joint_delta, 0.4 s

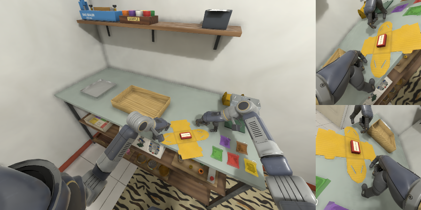R joints 27 57 -47 57 76 -84 -66, 588 -137 819, 1 7 -100, 20 98 7, 38, tips 15 10 114, 15 83 114, 6 43 74, -10 40 67, -21 39 60. L joints 38 27 -56 108 28 -80 -3, 486 96 820, 6 -4 -100, -85 52 -7, 37, tips 15 -11 114, 15 -83 114, 6 -43 75, -10 -40 66, -21 -39 59. Torso joints 498. Base. Camera 115 21 1371, 73 19 -66, 25 -97 0

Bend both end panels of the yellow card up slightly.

R500490482494505521492501t500500500i500500500m500500501r500500500l500500500 L506489479481489530498501t500500500i500500500m500500500r500500500l500500500 B500500500
